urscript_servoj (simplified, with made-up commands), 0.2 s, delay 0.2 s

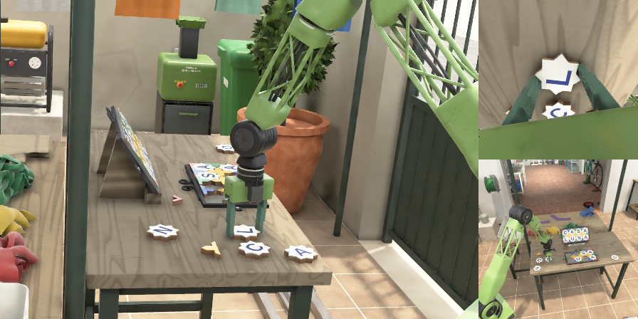R joints -7 40 117 0 23 32, 754 87 11, 0 0 -100, -42 -91 0, 68. Torso joints 617. Base. Camera -202 1450 699, 56 -77 -29, -79 -61 9
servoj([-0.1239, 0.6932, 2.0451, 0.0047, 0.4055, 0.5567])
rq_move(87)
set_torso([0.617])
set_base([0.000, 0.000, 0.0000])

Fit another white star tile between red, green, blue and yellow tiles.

servoj([-0.1219, 0.6671, 2.0354, 0.0046, 0.4417, 0.5550])
rq_move(118)
set_base([0.000, 0.000, -0.0001])
